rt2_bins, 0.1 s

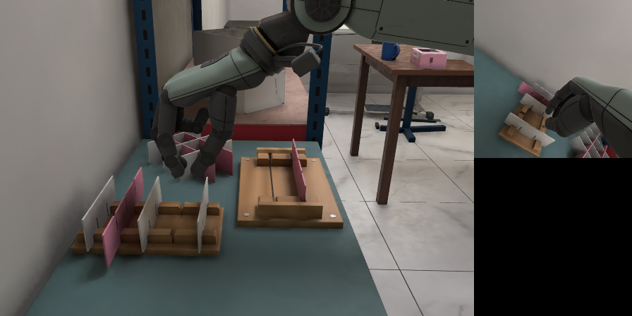R 684 53 916, 17 1 -99, 98 4 17, 6, tips 19 44 148, 31 69 150, 8 69 150, -13 49 79. Base. Camera 573 565 1147, 8 -92 -39, -100 -9 0

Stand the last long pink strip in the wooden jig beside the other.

0 141 136 127 128 127 129 243 128 128 128 128 128 128 128 128 128 128 128 128 128 128 128
